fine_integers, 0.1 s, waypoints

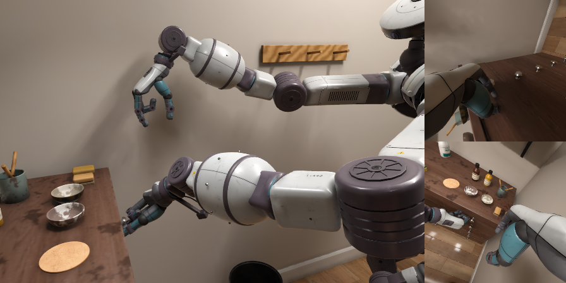R 894 277 1049, -20 -7 -98, 72 66 -20, 38, tips 21 18 153, 21 98 155, 9 54 92. L 862 514 788, 55 61 -57, -61 76 23, 8, tips 20 -38 153, 24 -78 155, 9 -55 93. Camera 362 1091 1275, 36 -88 -31, -92 -38 -1
89412,27671,104865,-12111,-27204,2245,3798,2104,1781,15314,2123,9827,15470,878,5410,9247,86183,51361,78793,-6179,21615,6283,777,2016,-3840,15318,2370,-7827,15499,890,-5487,9278

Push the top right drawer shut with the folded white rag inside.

89455,27721,104820,-12128,-27177,2311,3753,2106,1780,15314,2117,9741,15498,876,5454,9220,86754,52111,78576,-6243,21700,6271,1446,1907,-3301,15421,2388,-7788,15551,884,-5481,9302
